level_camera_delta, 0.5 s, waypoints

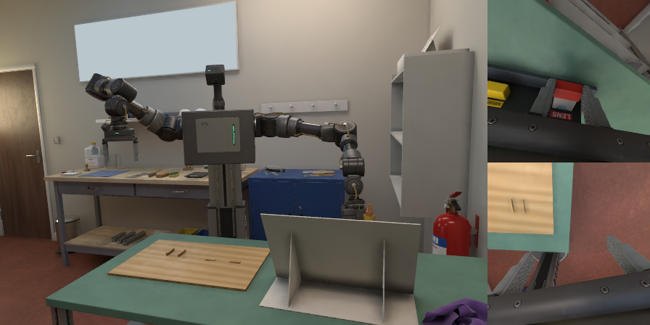R -509 167 1474, 0 100 0, -100 0 4, 110. L 429 504 1341, 1 94 -34, 100 0 4, 39. Base. Camera 557, -1 14 99, 100 4 0

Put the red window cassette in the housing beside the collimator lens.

R500500500 L500500486500500500491 B500500500
